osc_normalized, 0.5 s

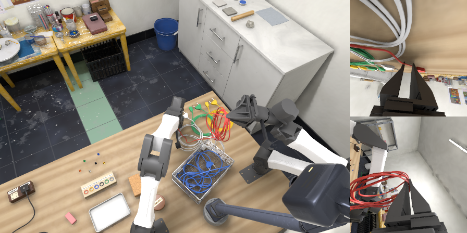R 183 -105 403, 49 82 29, -16 -24 96, 5. L 451 -63 14, 50 -30 -81, 50 86 -1, 19. Camera -99 274 1039, 48 -30 -83, -50 -87 2

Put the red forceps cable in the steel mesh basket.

[0.000, 0.000, 0.000, 0.000, 0.000, 0.000, 0.89, 0.000, 0.000, 0.000, 0.000, 0.000, 0.000, 0.74]
